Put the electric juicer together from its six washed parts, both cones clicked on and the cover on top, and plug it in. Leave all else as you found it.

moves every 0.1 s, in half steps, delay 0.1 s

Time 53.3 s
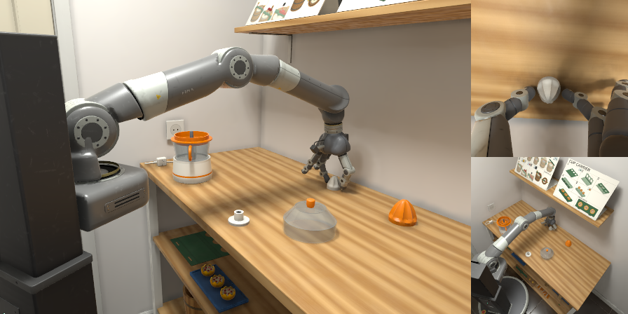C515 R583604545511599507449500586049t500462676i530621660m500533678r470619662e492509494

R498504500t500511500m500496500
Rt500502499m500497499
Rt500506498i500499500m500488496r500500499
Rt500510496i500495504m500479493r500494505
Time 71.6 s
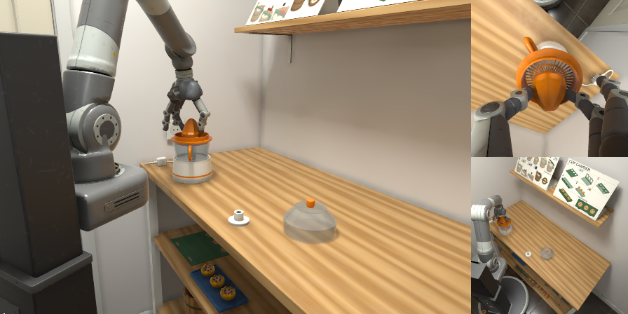C515 R456562572508598516412499548056t500459676i530594676m500538678r470595676e427448476

hold
hold
hold
R500506498t500518496i500501500m500473492r500501500
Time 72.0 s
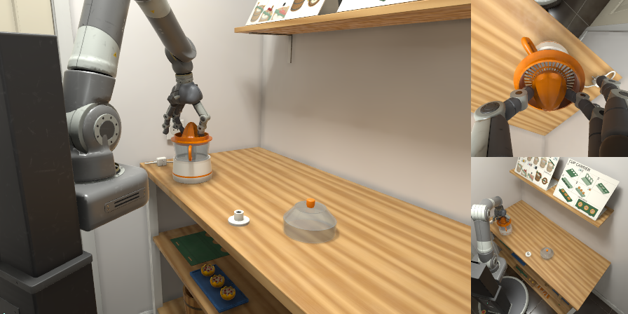C515 R456564572508598517412499548057t500459676i530594676m500539678r470595676e427448477

R500514500t500527493i500503499m500459485r500502499e495504507
R500516500t500530491i500501500m500456482r500501500
R498518498m500455483
R500524498t500531491m500456483r500499501
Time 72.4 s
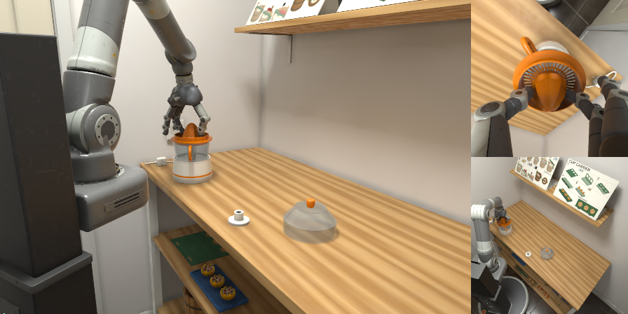C515 R456565572508598517412499548056t500459676i530596676m500538678r470596676e427449477

R500528500t500530491i500499500
R498528498
hold
hold
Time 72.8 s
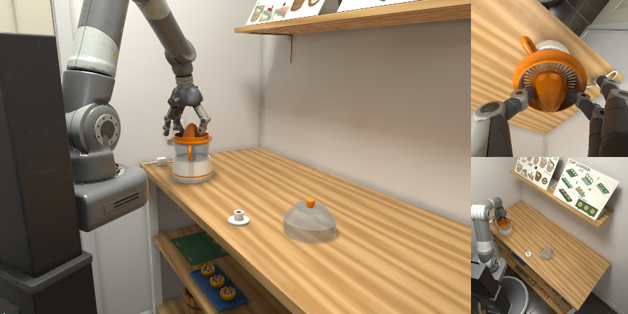C515 R456566572509598518412499548056t500460675i530595676m500539677r470595676e427449478

hold
R498516500
R498508500t500523495m500465490
R498502500t500508499m500488498
R498496498t500499500m500501500
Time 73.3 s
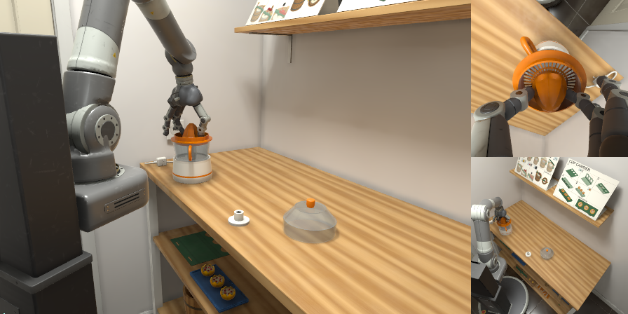C515 R456565572508598517412499548056t500459675i530595676m500539678r470595676e427449477

R500496500t500498500m500502500
R500496500t500497500m500502500
Rt500496500m500503500
hold
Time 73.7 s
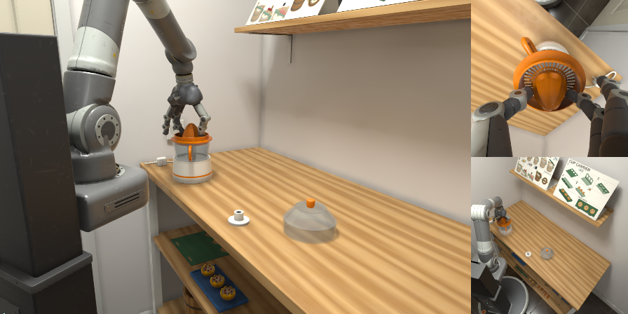C515 R456565571508598517412499548062t500456676i530595676m500542678r470595676e427449477

Ri500508496r500508496
Ri500516491r500517490
R500496500t500499500i500517491r500521487
R500480500i500516490r500519487
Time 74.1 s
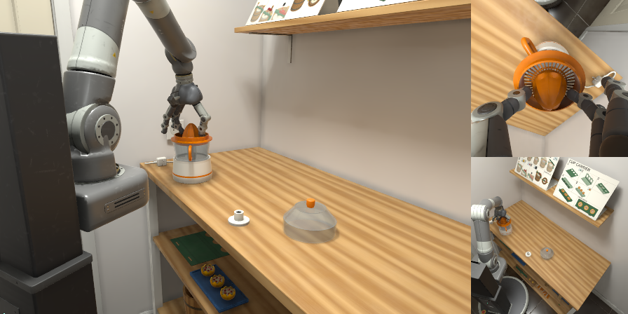C515 R456564571508598517412499548066t500454675i530605671m500544678r470605671e427448477

R500462500t500504500i500517488m500496500r500516488
R500446500t500511500m500489500
R505438495498502500500t500503500i500507494m500495500r500504497
R521446476498508502500t500502500i500502498r500501499
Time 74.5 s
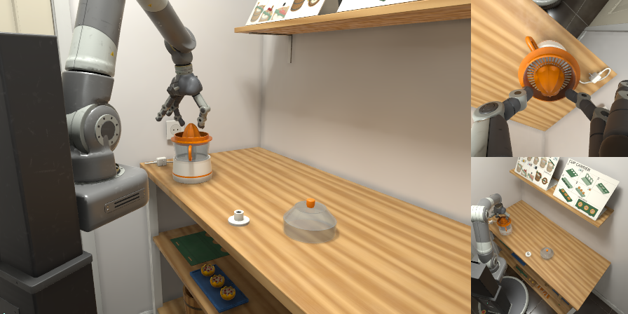C515 R456553571508598516413499549053t500460676i530623658m500537678r470624657e425447473

R540460455498514502500t500505500m500496500
R556478436497518504500t500505500r500501499
R564492423497518504500
R567504420497518504500t500502500m500497500
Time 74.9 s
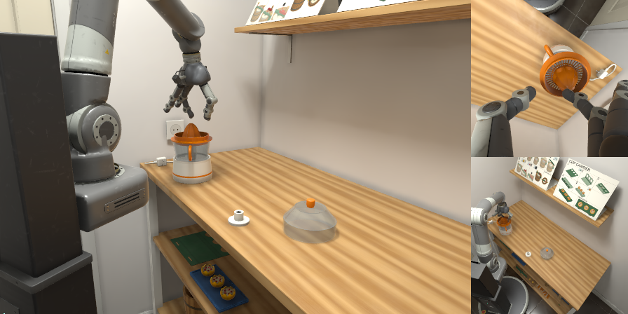C515 R467547558508599514419498559047t500463676i530622660m500534678r470624657e423444464

R567514420497520504500t500506499i500500499m500490498r500497503
R567520422495520503500t500502500i500503497m500497500r500499500
R567522422495518503500t500501500i500505496m500501500r500500499
R567524422498520502500i500503497r500502498
